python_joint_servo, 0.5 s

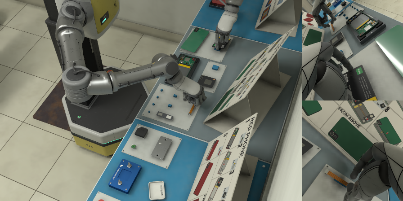R joints 72 73 -68 103 -120 59 -124, 682 -277 26, 7 0 -100, 100 0 7, 1, tips 18 38 122, 19 64 124, 7 47 80, -11 43 72. L joints 65 46 -47 96 99 -75 -35, 670 100 32, 0 0 -100, 3 100 0, 47, tips 11 -7 134, 17 -91 135, 7 -48 68, -11 -47 60. Torso joints 581. Camera 1024 -1226 1292, -31 55 -78, 91 42 -7
right.servo_j([1.254, 1.273, -1.188, 1.798, -2.101, 1.032, -2.164])
right.gripper.move(0.001)
right.move_thumb(0.018, 0.038, 0.122)
right.move_index(0.019, 0.064, 0.124)
right.move_middle(0.007, 0.047, 0.080)
right.move_ring(-0.011, 0.043, 0.072)
left.servo_j([1.138, 0.804, -0.822, 1.674, 1.728, -1.312, -0.604])
left.gripper.move(0.047)
left.move_thumb(0.011, -0.007, 0.134)
left.move_index(0.017, -0.091, 0.135)
left.move_middle(0.007, -0.048, 0.068)
left.move_ring(-0.011, -0.047, 0.060)
torso.move(0.581)

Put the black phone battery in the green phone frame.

right.gripper.move(0.002)
left.servo_j([1.156, 0.804, -0.815, 1.681, 1.736, -1.323, -0.584])
left.gripper.move(0.032)
left.move_thumb(0.011, -0.022, 0.133)
left.move_index(0.017, -0.078, 0.134)
left.move_middle(0.007, -0.048, 0.067)
